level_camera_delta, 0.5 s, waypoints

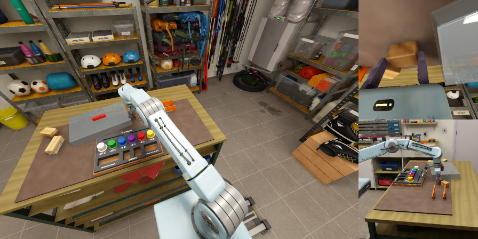R -310 626 673, -4 99 10, -93 0 -37, 69. Base. Camera 672, 0 71 70, 100 0 0

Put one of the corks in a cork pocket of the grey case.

R500496500500501500482 B500500500
